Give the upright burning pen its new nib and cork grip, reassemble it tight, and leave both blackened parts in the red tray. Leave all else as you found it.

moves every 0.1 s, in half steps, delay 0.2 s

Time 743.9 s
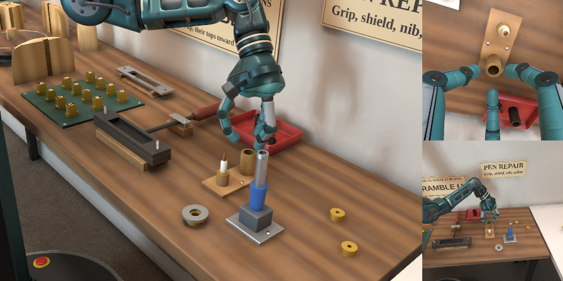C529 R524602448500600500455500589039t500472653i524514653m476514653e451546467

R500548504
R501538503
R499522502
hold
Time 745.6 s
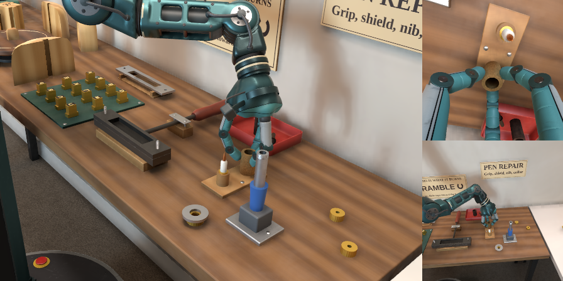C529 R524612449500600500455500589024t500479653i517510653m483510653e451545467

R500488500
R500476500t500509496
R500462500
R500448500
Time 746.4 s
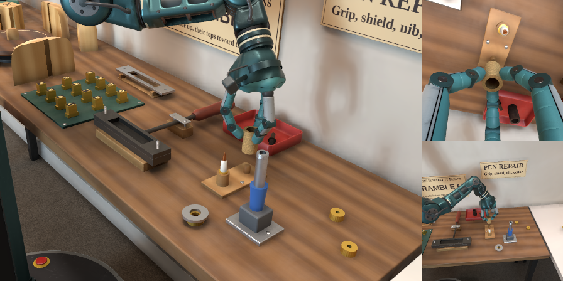C529 R524597448500600500455501589023t500480652i517510652m483510652e450546467

R503410453
R503422434
R505442415
R503462403
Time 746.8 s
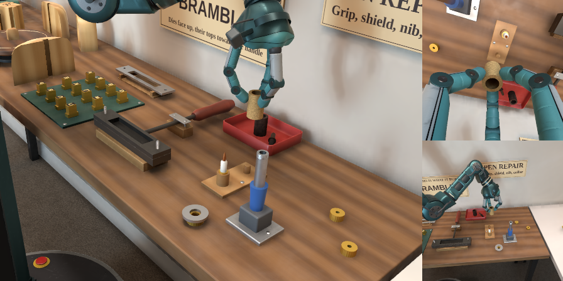C529 R525577441500600500455501589023t500480652i517510652m483510652e455544464

R502484396
R503500399500498500500
R503516418
R502526442
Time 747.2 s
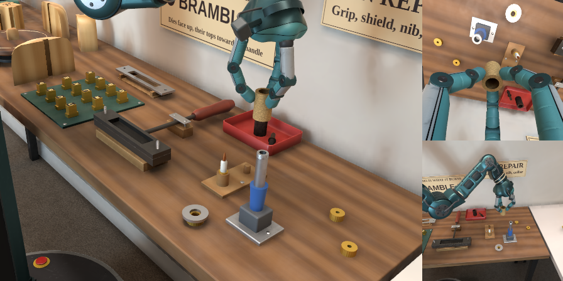C529 R525570420500600500455500589023t500480652i517510652m483510652e459540455

R502530470
R500526489
R500516500
hold
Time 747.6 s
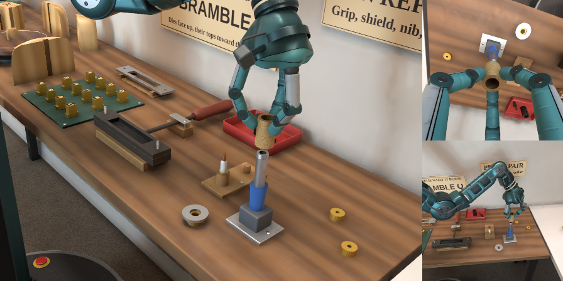C529 R525575409499600500454500589023t500480652i517510652m483510652e460538449

hold
hold
R499500502
hold
R499502502
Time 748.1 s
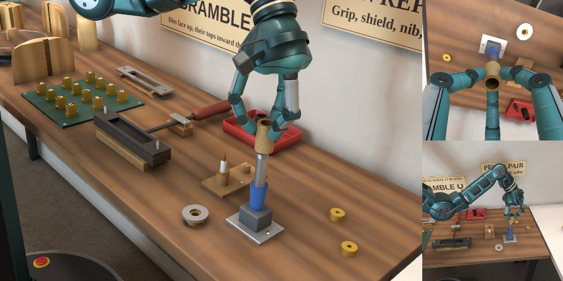C529 R525577409500600500454500589023t500480652i517510652m483510652e459539449

R499504502
R499508502
R500510500
R498512499
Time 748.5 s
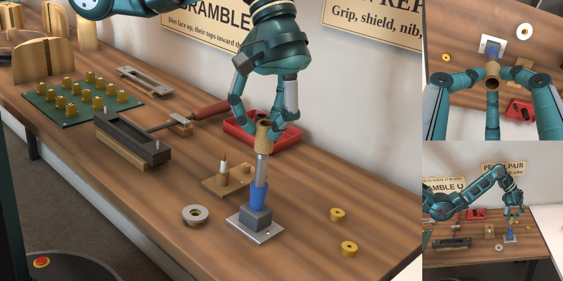C529 R525577410500600500454500589023t500480652i517510652m483510652e459539450

R498512499
R500512500
R500510500
R500512500
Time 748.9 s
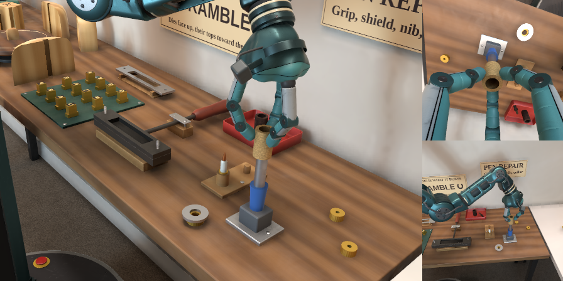C529 R525580410500600500454500589023t500480652i517510652m483510652e458539450

R500512500
R500512500
R500510500
R500510500
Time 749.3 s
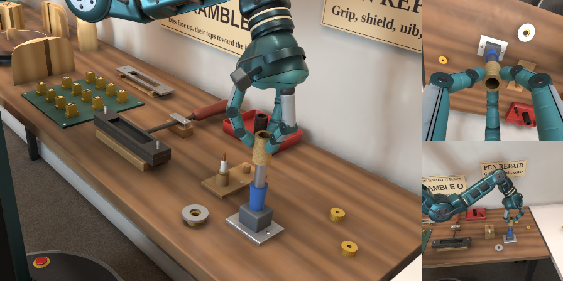C529 R525582410500600500454500589023t500480652i517510652m483510652e458540450

R500512500
R500512500
R500512500
R500512500
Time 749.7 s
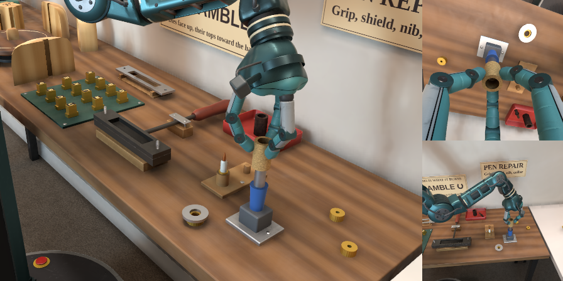C529 R525585410500600500454500589023t500480652i517510652m483510652e457540450

R499512502
R500510500
R500510500
R500512500
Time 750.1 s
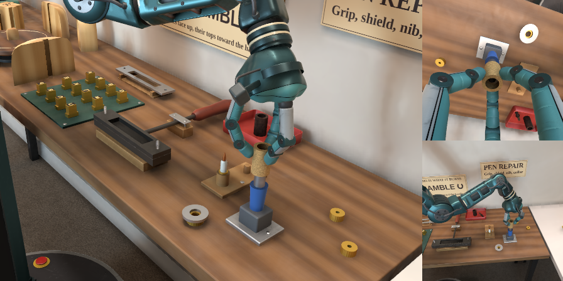C529 R525587410500600500454500589023t500480652i517510652m483510652e457540450

R500512500
R500512500
R500512500
R500512500
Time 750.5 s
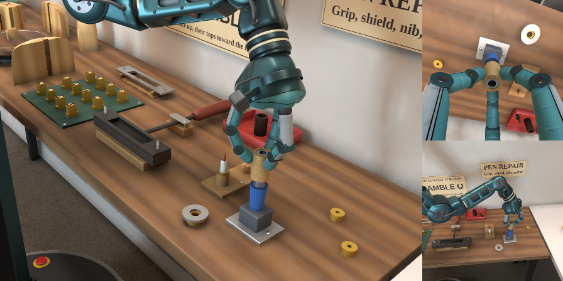C529 R525590410500600500454500589023t500480652i517510652m483510652e457540451

R500512500
R500512500
R500508500
hold
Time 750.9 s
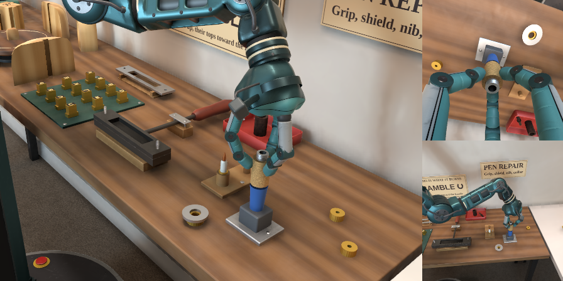C529 R525593410500600500454500589023t500480652i517510652m483510652e456541451

hold
Rt500506498i491495496m509495496
Rt500502499i497498499m503498499
Rt500499500i501500500m499500500
Rt500499500i501501500m499501500
Rt500498500i502501500m498501500
Rt500498500i502501500m498501500
Rt500493500i506504500m494504500
Rt500488500i510506500m490506500
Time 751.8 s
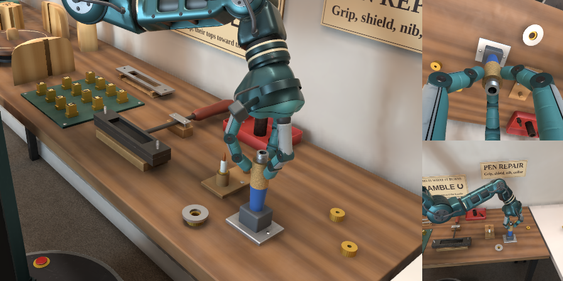C529 R525593410500600500454500589028t500477652i519511653m481511653e456541451

Ri510506500m490506500
hold
hold
hold
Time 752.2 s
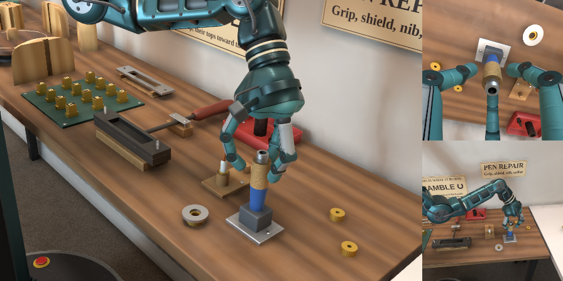C529 R525593410500600500454500589050t500466652i528516653m472516653e456541451

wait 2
R500496500
R500484500
R500468500
R500452500
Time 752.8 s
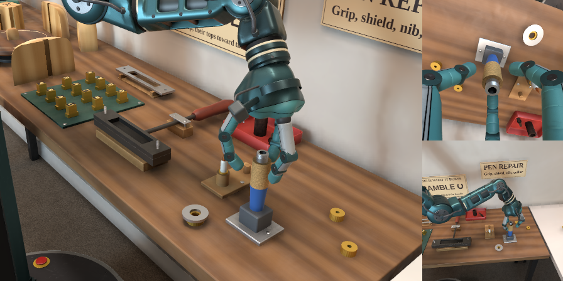C529 R525593410500600500454500589054t500465652i530518653m470518653e456541451

R496444500
R484448502
R463462504
R436484507
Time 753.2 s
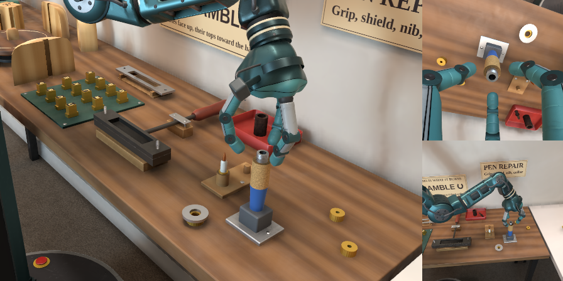C529 R525584410500600500454500589054t500465652i530518653m470518653e457540450

R419506506
R419536506
R432562505
R452584505502498501500
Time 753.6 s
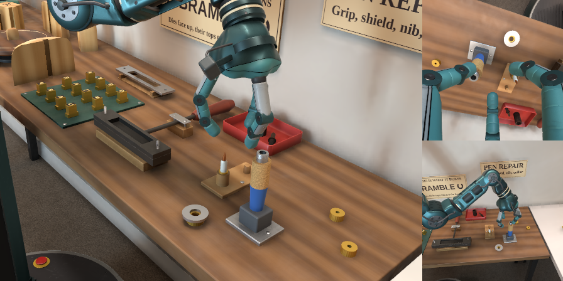C529 R513580411500600500454500589054t500465652i530518653m470518653e448545453

R470594504
R484594502
R491586500
R496566500
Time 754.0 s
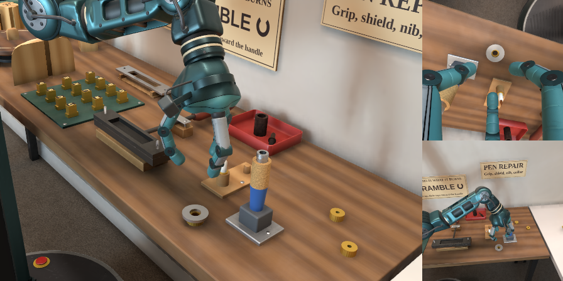C529 R502596412500600501453499588054t500465652i530518653m470518653e436550457

R498544499
R500520500
R500506500
hold
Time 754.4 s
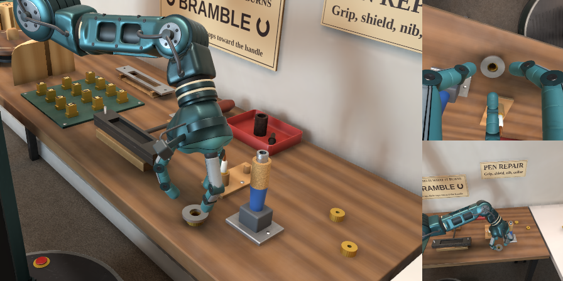C529 R500610412500600501453499588054t500465652i530518653m470518653e434551458

hold
R500518500
R500538500
R500540500498500499500
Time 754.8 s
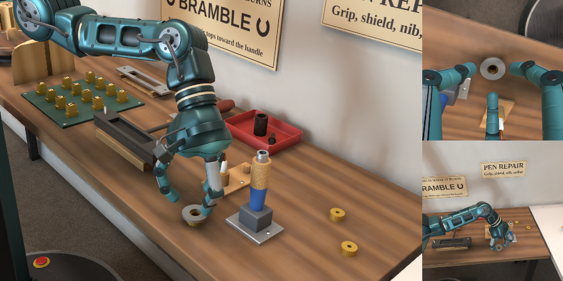C529 R501611412500600500453500589054t500465652i530518653m470518653e434551458

R502530501
R500518500
R500506500
hold
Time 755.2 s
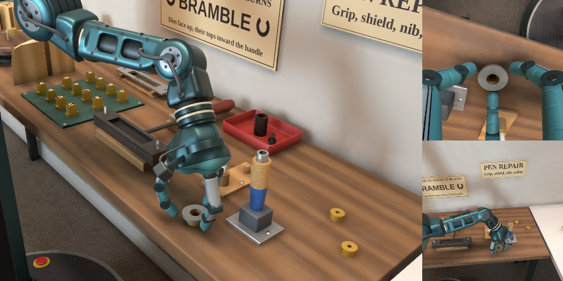C529 R501619412500600500453500589054t500465652i530518653m470518653e434551458

hold
Rt500504500i495497500m505497500
hold
Rt500504500i495497500m505497500
Rt500504501i495497500m505497500
